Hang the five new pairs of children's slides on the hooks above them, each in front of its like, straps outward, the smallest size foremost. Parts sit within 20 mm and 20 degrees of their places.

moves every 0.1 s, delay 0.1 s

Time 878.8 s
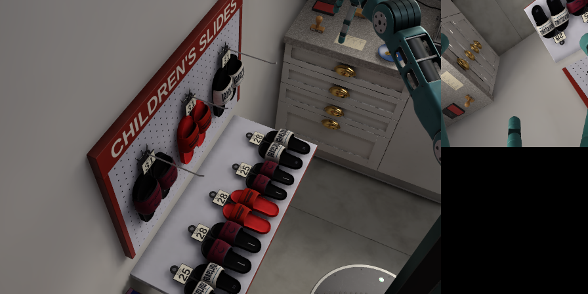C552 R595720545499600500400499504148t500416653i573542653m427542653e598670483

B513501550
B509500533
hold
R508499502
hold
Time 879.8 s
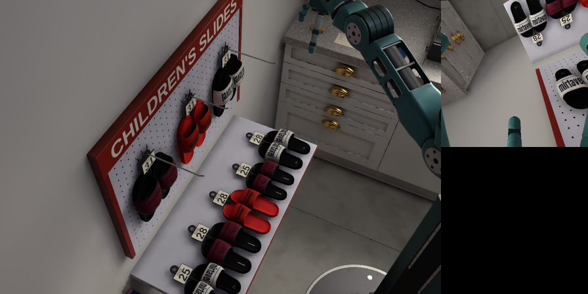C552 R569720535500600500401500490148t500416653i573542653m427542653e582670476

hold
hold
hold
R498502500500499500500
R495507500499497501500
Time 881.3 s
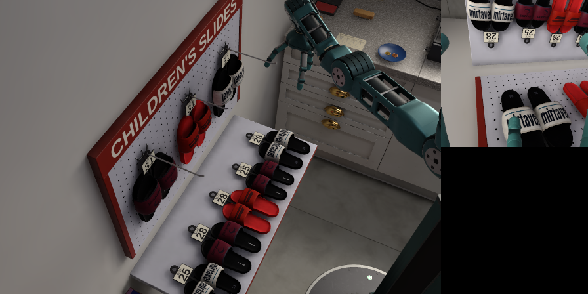C552 R551761534480595476429469437148t500416653i573542653m427542653e581707479

R491543486500480509500
R493534488500483508500
R496525489500487506500
R498516493500492504500
R499508496
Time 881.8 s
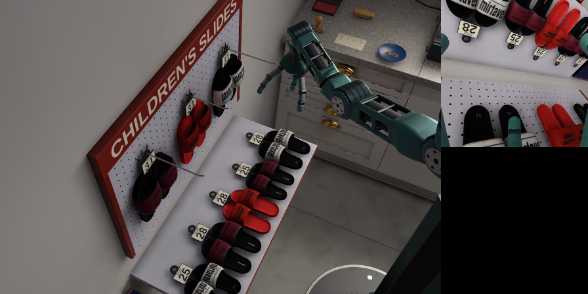C552 R547780527476592469456461419148t500416653i573542653m427542653e584729474

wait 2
R500500500
hold
R500500500502498500500t500505500i495497500m505497500
R500501501505496500500t500511500i491495500m509495500
R500504501507494501500t500511500i490494500m510494500
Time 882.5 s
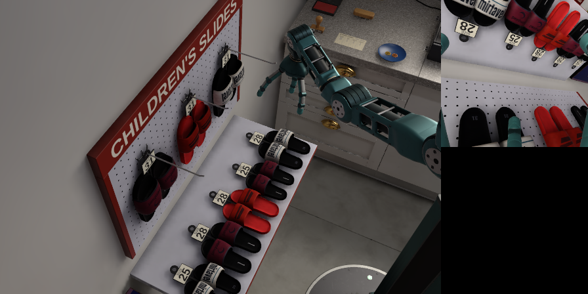C552 R547781527476592469458461418148t500417653i572541653m428541653e584732472

R500505500509493501500t500509500i491495500m509495500
R500506500511491501500t500506500i491495500m509495500
R499506501513489501500t500505500i491495500m509495500
R499507502514488501500t500506500i491495500m509495500
R499507502515488501500t500507500i491495500m509495500
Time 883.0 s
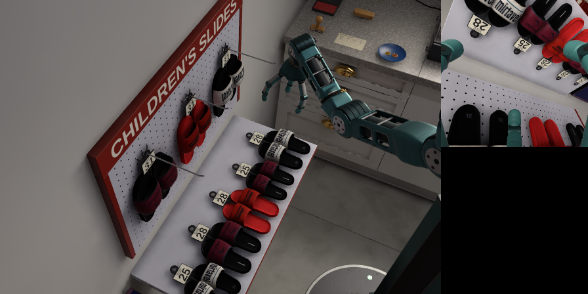C552 R547784528478596482471476407116t500431653i557533653m443533653e586743466

R500507501515488501500t500508500i497498500m504498500
R500507501515488501500t500508500i496498500m504498500
R500507501514489502500t500499500i496498500m503498500
R500507501512490502500t500509500i482489498m518490498
R500506502510491501500t500501500i499500500m501500500
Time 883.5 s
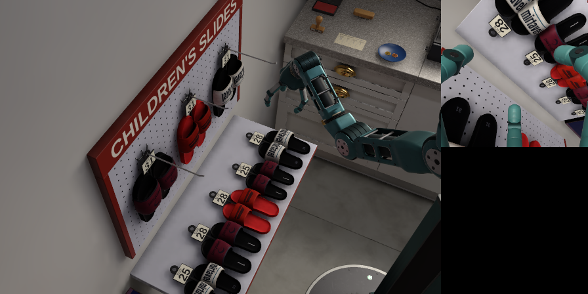C552 R547787529478597503491501400097t500441653i548528653m452528653e589755457

R500504502509493500500t500503500i500500499m501500500
R500503501506496500500t500500499i509505500m492505500
R500501500503498501500
hold
hold
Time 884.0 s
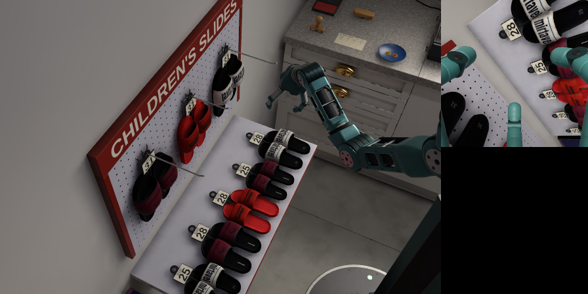C552 R547789530476596513502514401091t500445652i547527652m454527652e592761452

R500500500
R500503500
R500509500e500508500
R500516499e499516500
R500522499e500522500
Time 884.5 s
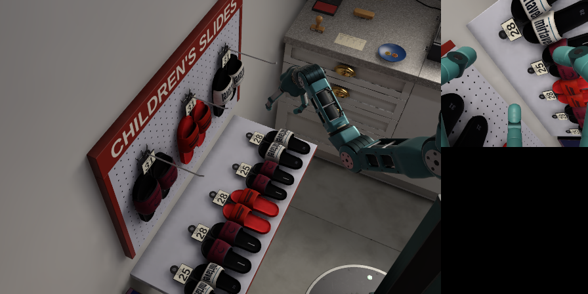C552 R547792530475596513502514401093t500445652i548528652m453527652e592762452

R500525500e500523499
R500526500e500523500
R500525500e500523500
R500522500e500522500
R500522500e500521500
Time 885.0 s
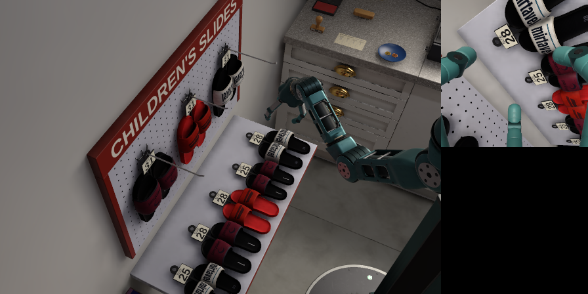C552 R547804530475596513502514401093t500445652i548528652m453527652e592773452

R500520500e500520500
R500519500e499520500
R500519500e499521500
R500521500e500522500
R500521499e500522500
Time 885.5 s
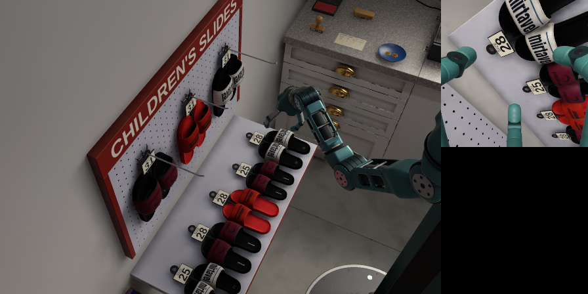C552 R547815530475596513502514401093t500445652i548528652m453527652e592784452

R500522499e500522500
R500521500e500521500
R500521500e500521500
R500521500e500521500
R500519500e499521501
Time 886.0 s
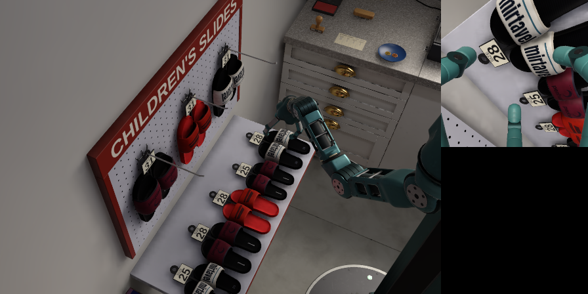C552 R547826530475596513502514401093t500445652i548528652m453527652e592795452

R500514500e499519502
R500506500e499511502
hold
hold
hold
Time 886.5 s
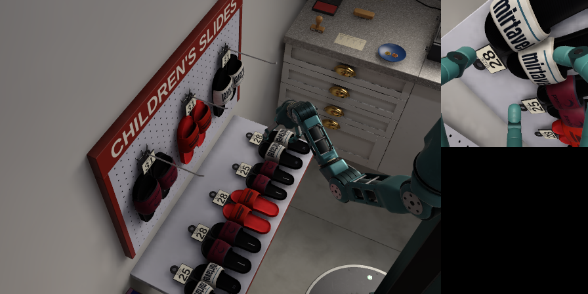C552 R547830530475596513502514401093t500445652i548528652m453527652e592803452

hold
R501508499
R501515498
R501524498499500498500
R499528499497500495500
R498529500497500494500
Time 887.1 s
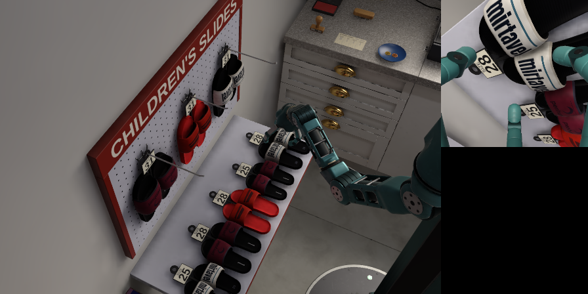C552 R547836530476596513502514401093t500445652i548528652m453527652e593804451

R497526501497500494500
R498520501498500495500
R499511501
R500505500
R501502500500500500500
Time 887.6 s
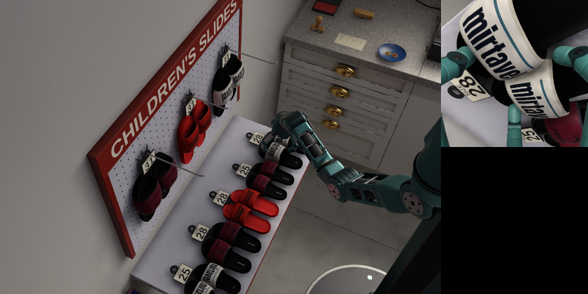C552 R546847530485599508503509400093t500445652i548528652m453527652e590802452

hold
R500500500
Rt500511500i490495500m509495500
Rt500518502i488493502m512493502
Rt500510505i488493502m507496504
